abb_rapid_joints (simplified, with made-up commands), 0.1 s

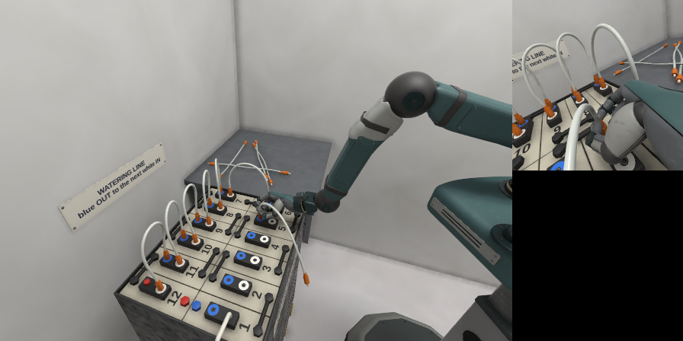R joints -67 67 98 -53 71, 292 628 908, -26 83 -49, 95 30 2, 0, tips 18 39 103, 19 57 106, 6 45 63. Torso joints 744. Base. Camera -321 678 1479, 84 -7 -54, -8 -100 -1
MoveAbsJ [-66.6,66.7,98.4,-52.7,70.6], v10, fine, tool0;
g_MoveTo 0.0;
Set_thumb [18.4,39.3,103.5];
Set_index [19.1,56.6,106.1];
Set_middle [6.5,45.2,62.6];
Set_torso [744.4];
Set_base [0.0,0.0,0.0];

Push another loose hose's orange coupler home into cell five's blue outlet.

MoveAbsJ [-66.7,67.1,98.1,-52.0,71.1], v50, fine, tool0;
g_MoveTo 0.2;
Set_thumb [21.4,63.2,88.6];
Set_index [24.8,32.1,89.5];
Set_middle [6.5,44.5,62.7];
Set_torso [743.5];
